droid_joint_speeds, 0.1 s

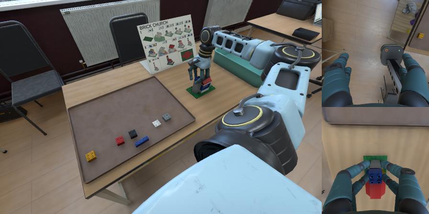R joints 43 92 -49 78 97 -85 -3, 384 -592 109, 2 8 -100, 98 -18 0, 22, tips 19 -19 131, 19 19 131, -19 21 131, -19 -21 131. L joints 142 71 -116 107 -67 108 -54, 397 338 315, 0 0 -100, 0 -100 0, 112, tips 19 66 131, 19 -66 131, -19 -66 131, -19 66 131. Torso joints 661. Head -44 50. Camera 108 -54 556, 46 -45 -77, -70 -72 0

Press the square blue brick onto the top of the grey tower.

[0.00, -0.01, 0.00, -0.01, -0.01, -0.01, 0.00, 0.80, 0.000, 0.000, 0.000, 0.000, 0.000, 0.000, 0.000, -0.011, -0.010, 0.000, 0.010, 0.000, 0.00, -0.01, 0.00, -0.01, 0.00, 0.00, 0.00, 0.00, 0.000, 0.000, 0.000, 0.000, 0.000, 0.000, 0.000, 0.000, 0.000, 0.000, 0.000, 0.000, 0.000, 0.00, 0.00]
